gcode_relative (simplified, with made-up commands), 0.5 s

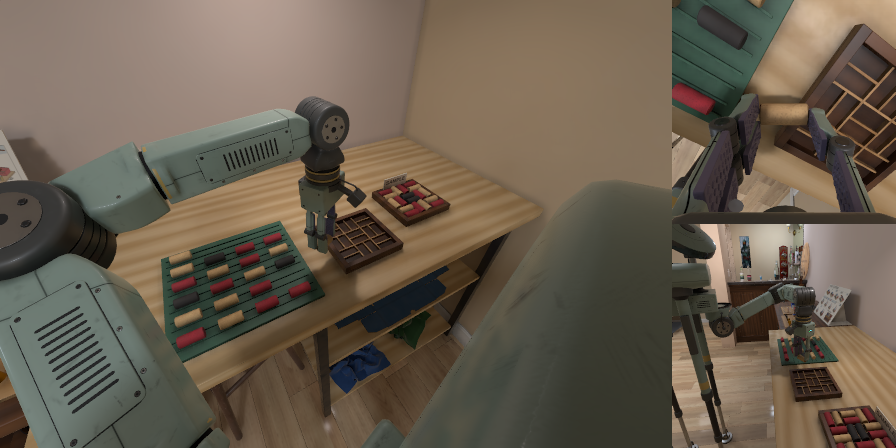R 536 -332 84, 0 1 -100, 29 -96 -1, 43. Base. Camera 217 -59 475, 55 -53 -65, -70 -72 0

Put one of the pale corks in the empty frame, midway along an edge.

G91 G1 X-11.9 Y-106.9 Z-0.3 A-0.1 B0.1 C37.9 S38.6
